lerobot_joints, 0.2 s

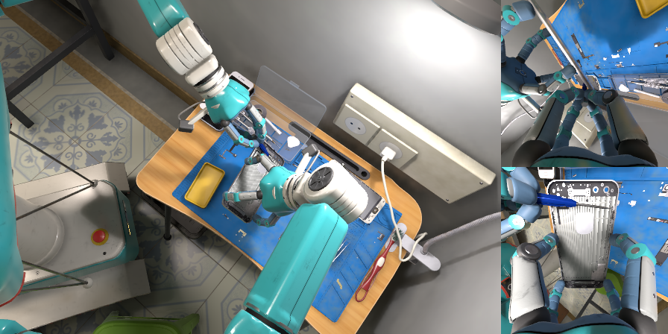R joints 105 52 -72 71 125 -90 134, 571 -143 129, -39 41 -82, -13 -91 -40, 96, tips 0 -55 124, 53 0 124, 0 54 123, -56 0 124. L joints 104 41 -67 100 -117 54 -128, 602 -53 161, 43 -58 -69, -63 36 -69, 4, tips 0 8 123, 9 0 123, 0 -9 123, -10 0 124. Torso joints 43. Base. Camera 474 -329 785, 15 33 -93, 95 -30 5
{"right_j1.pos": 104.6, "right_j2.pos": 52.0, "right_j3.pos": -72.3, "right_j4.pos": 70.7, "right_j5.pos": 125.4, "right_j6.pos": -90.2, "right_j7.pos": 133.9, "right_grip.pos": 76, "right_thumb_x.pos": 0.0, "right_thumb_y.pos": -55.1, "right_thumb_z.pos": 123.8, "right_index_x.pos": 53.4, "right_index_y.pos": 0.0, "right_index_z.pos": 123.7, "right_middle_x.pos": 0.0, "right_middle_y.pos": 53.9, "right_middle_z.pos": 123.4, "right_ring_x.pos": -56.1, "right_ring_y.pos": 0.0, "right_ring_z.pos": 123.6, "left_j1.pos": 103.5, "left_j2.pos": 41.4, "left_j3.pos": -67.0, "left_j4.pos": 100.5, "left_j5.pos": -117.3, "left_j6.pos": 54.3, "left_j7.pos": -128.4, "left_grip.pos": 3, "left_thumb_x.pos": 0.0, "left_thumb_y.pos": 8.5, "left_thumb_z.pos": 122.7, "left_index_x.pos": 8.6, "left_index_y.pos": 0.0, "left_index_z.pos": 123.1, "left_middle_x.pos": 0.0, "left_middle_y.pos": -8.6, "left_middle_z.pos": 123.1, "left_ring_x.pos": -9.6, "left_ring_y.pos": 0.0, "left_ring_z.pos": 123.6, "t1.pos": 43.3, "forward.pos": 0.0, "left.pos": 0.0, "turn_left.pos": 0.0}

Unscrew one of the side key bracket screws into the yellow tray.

{"right_j1.pos": 104.6, "right_j2.pos": 52.0, "right_j3.pos": -72.2, "right_j4.pos": 70.8, "right_j5.pos": 125.4, "right_j6.pos": -90.2, "right_j7.pos": 133.8, "right_grip.pos": 64, "right_thumb_x.pos": 0.0, "right_thumb_y.pos": -39.3, "right_thumb_z.pos": 123.6, "right_index_x.pos": 26.4, "right_index_y.pos": 0.0, "right_index_z.pos": 120.6, "right_middle_x.pos": 0.0, "right_middle_y.pos": 24.9, "right_middle_z.pos": 120.4, "right_ring_x.pos": -27.2, "right_ring_y.pos": 0.0, "right_ring_z.pos": 121.6, "left_j1.pos": 103.6, "left_j2.pos": 41.7, "left_j3.pos": -66.8, "left_j4.pos": 100.8, "left_j5.pos": -117.1, "left_j6.pos": 54.5, "left_j7.pos": -128.5, "left_grip.pos": 0, "left_thumb_x.pos": 0.0, "left_thumb_y.pos": 0.2, "left_thumb_z.pos": 118.6, "left_index_x.pos": -3.7, "left_index_y.pos": 3.0, "left_index_z.pos": 116.9, "left_middle_x.pos": 0.0, "left_middle_y.pos": 2.6, "left_middle_z.pos": 116.9, "left_ring_x.pos": 3.5, "left_ring_y.pos": 3.0, "left_ring_z.pos": 116.4, "t1.pos": 43.3, "forward.pos": 0.0, "left.pos": 0.0, "turn_left.pos": 0.0}
